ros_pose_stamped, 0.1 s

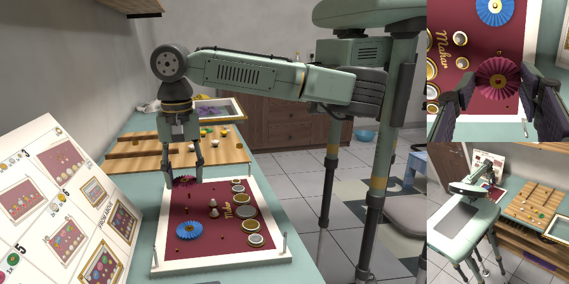R 689 293 102, 0 -1 -100, 100 -1 0, 52. Base. Camera 661 844 383, -7 -93 -35, -99 10 -5
pose: {position: {x: 0.6888, y: 0.2928, z: 0.1017}, orientation: {x: 0.710, y: 0.704, z: -0.004, w: 0.003}}
gripper: {position: 0.0521}
base: {forward: 0.0000, left: 0.0000, turn_left: 0.000}

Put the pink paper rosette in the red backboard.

pose: {position: {x: 0.6887, y: 0.3096, z: 0.0759}, orientation: {x: 0.710, y: 0.704, z: -0.001, w: 0.001}}
gripper: {position: 0.0445}
base: {forward: 0.0001, left: -0.0001, turn_left: 0.000}
